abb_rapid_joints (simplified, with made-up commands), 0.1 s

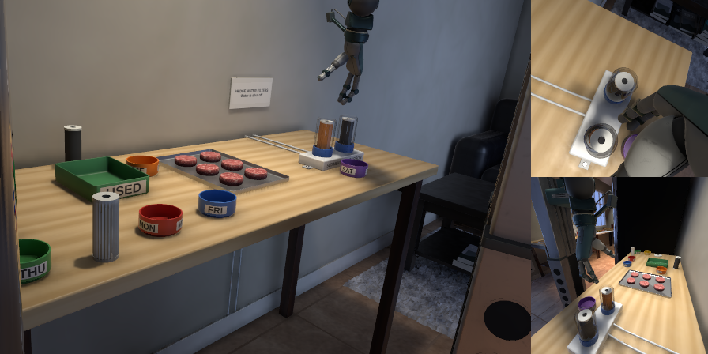R joints 55 65 88 18 67, 407 -433 224, 39 41 -82, -38 -74 -55, 94, tips 15 -7 125, 21 101 125, 4 102 126. Torso joints 965. Camera -28 836 361, 41 -86 -30, -88 -46 11
MoveAbsJ [55.2,65.4,87.6,18.5,67.4], v10, fine, tool0;
g_MoveTo 93.6;
Set_thumb [14.9,-7.2,124.5];
Set_index [20.9,101.2,125.4];
Set_middle [4.1,101.6,125.5];
Set_torso [964.5];

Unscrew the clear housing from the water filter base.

MoveAbsJ [54.7,66.8,86.7,21.2,91.0], v150, fine, tool0;
g_MoveTo 93.4;
Set_thumb [15.1,-7.3,124.7];
Set_index [21.0,101.1,124.6];
Set_middle [4.1,101.5,125.5];
